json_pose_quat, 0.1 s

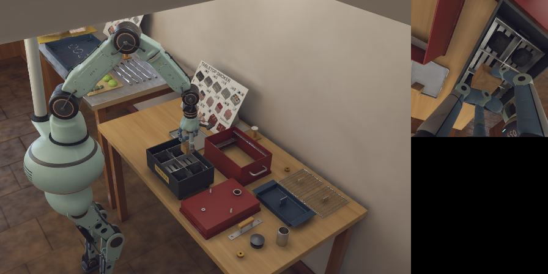R 426 -262 182, 0 0 -100, -100 1 0, 47, tips 0 28 102, 28 16 147, -29 17 148. Base. Camera -436 -1523 1301, 49 65 -58, 81 -59 2
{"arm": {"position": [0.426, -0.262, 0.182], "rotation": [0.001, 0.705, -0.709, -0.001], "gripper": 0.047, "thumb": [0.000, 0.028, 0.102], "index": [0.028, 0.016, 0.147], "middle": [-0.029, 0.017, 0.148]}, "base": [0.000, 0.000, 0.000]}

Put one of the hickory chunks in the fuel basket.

{"arm": {"position": [0.425, -0.262, 0.176], "rotation": [0.000, 0.707, -0.707, 0.004], "gripper": 0.032, "index": [0.019, 0.015, 0.145], "middle": [-0.019, 0.016, 0.145]}}
